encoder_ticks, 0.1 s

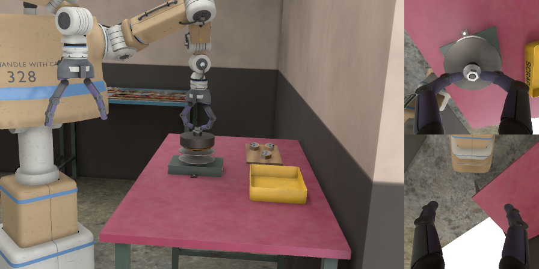R joints 127 -9 -98 98 -70 33 111, 284 7 280, 0 0 -100, 0 100 0, 126, tips 0 -74 146, 0 74 147. L joints 121 23 103 131 52 5 -36, 128 535 152, -1 0 -100, 89 46 -1, 28, tips 0 23 130, 0 -22 131. Torso joints 539. Base. Camera 1329 -482 513, -73 64 -23, 65 76 3
3495,1940,931,3161,1255,2428,3308,126,0,-74,146,0,74,147,3430,2315,3223,3544,2644,2107,1638,28,0,23,130,0,-22,131,539,0,0,2048

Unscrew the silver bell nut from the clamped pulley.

3494,1940,930,3162,1256,2427,3309,126,0,-74,146,0,74,147,3427,2322,3220,3542,2651,2103,1313,19,0,18,130,0,-17,131,540,0,0,2048
